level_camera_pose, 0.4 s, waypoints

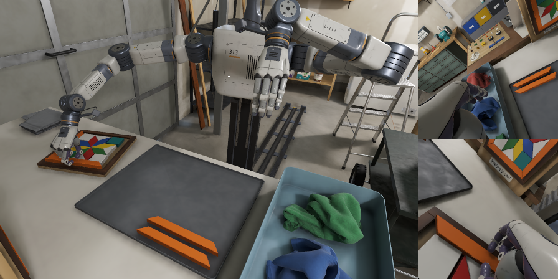R -498 579 771, 5 100 -1, -14 -1 -99, 11, tips 18 28 107, 18 63 108, 6 45 63, -10 43 56, -22 41 51. L 141 249 604, 0 100 0, 29 0 96, 96, tips 15 12 123, 21 -106 124, 4 -106 125, -13 -107 122, -28 -104 102. Base. Camera 608, 1 52 86, 100 -3 0
R375645443505600499486499401011t500500500i500500500m500500500r500500500l500500500 L535562401500600500529500596096t500500500i500500500m500500500r500500500l500500500 B500500500

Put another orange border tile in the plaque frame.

R375646443502600500486500401000t500511493i502488494l501499501
